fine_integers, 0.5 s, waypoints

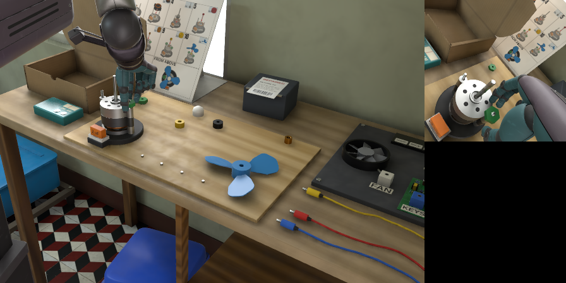R 456 -42 105, -2 8 -100, 100 5 -1, 39, tips 15 20 124, 24 74 125, 6 74 125, -10 40 66, -22 39 59. Base. Camera -455 -411 583, 84 16 -51, 20 -98 3
45647,-4209,10536,-21139,-22263,-727,3934,1509,1965,12423,2402,7386,12541,636,7412,12537,-986,4020,6604,-2172,3921,5911,0,0,0

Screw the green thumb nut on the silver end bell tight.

45650,-4214,10679,-20978,-22289,-724,2399,1520,2698,12422,2402,6478,12543,635,6500,12540,-987,4021,6585,-2153,3921,5914,10,4,-4
